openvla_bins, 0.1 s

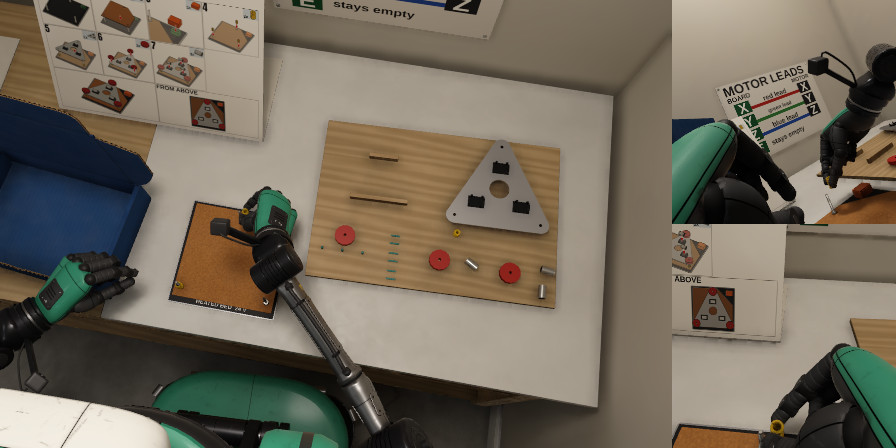R -161 -23 1142, -52 4 85, 39 -88 28, 1, tips 15 34 125, 16 56 126, 6 45 64, -10 42 57, -22 42 52. L -341 88 1036, 68 -14 72, -40 75 53, 0, tips 15 -36 125, 16 -57 125, 6 -44 74, -10 -40 66, -22 -39 60. Base. Camera 1146, 0 -31 -95

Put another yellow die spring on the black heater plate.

126 127 128 128 128 128 0 128 128 128 128 128 128 128 128 128 128 128 128 128 128 128 128 128 128 128 128 128 0 128 128 128 128 128 128 128 128 128 128 128 128 128 128 128 128 128 128
